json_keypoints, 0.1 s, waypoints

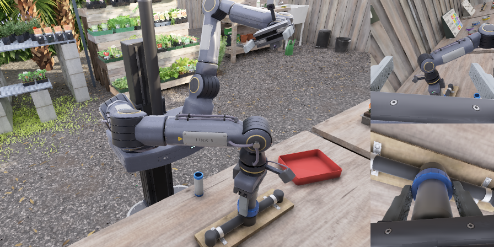R 596 -33 80, 0 0 -100, 39 -92 0, 57. L 402 187 448, 47 -88 -7, -82 -42 -38, 110. Base. Camera 939 -419 622, -75 44 -49, 53 85 -5
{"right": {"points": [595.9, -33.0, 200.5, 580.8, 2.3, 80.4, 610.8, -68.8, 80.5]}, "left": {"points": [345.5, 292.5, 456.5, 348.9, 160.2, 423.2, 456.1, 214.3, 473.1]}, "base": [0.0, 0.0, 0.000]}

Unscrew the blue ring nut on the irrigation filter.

{"right": {"points": [596.1, -33.5, 200.8, 578.7, 7.3, 80.7, 613.0, -75.0, 80.9]}, "left": {"points": [345.7, 292.7, 456.5, 349.1, 160.4, 423.1, 456.3, 214.4, 473.2]}, "base": [-0.2, -0.1, 0.000]}
